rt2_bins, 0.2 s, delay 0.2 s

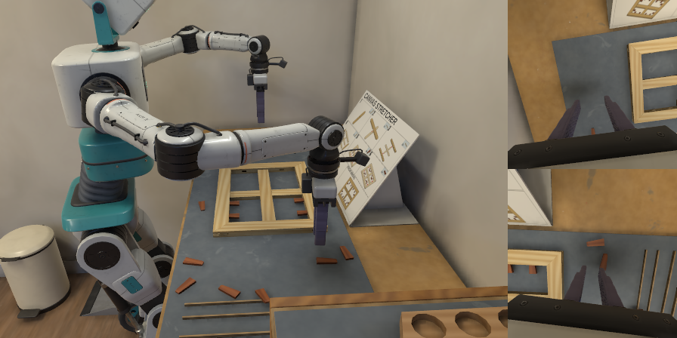R 493 -476 67, 0 0 -100, -33 -94 0, 30. L 540 160 153, 0 0 -100, -23 -97 0, 58. Base. Camera 162 -1144 613, 23 86 -45, 96 -27 -3

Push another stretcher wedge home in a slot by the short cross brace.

0 127 123 125 128 128 128 196 128 128 128 128 128 128 139 128 128 128
